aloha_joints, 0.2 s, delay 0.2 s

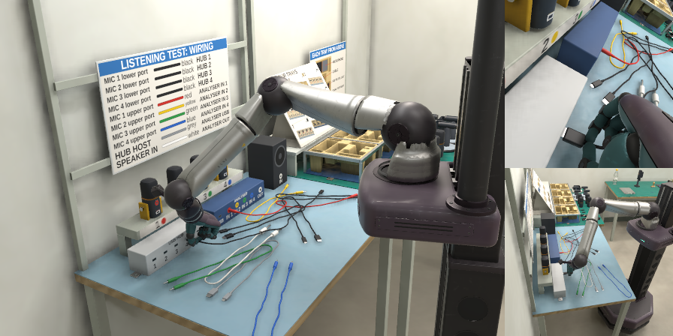R joints 22 84 48 73 87 -81 -16, 607 -60 28, 18 -2 -98, -32 -95 -4, 0, tips 17 39 106, 19 52 108, 6 45 63, -10 43 56, -22 42 50. Torso joints 773. Base. Camera 88 1109 729, 27 -90 -35, -96 -27 -4
[0.382, 1.465, 0.841, 1.277, 1.526, -1.422, -0.284, 0.00, 0.017, 0.039, 0.106, 0.019, 0.052, 0.108, 0.006, 0.045, 0.063, -0.010, 0.043, 0.056, -0.022, 0.042, 0.050, 0.773, 0.000, 0.000, 0.000]

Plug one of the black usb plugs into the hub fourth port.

[0.370, 1.477, 0.842, 1.225, 1.526, -1.419, -0.321, 0.00, 0.020, 0.054, 0.097, 0.022, 0.037, 0.097, 0.006, 0.045, 0.063, -0.011, 0.042, 0.056, -0.021, 0.041, 0.051, 0.773, 0.000, 0.000, 0.000]
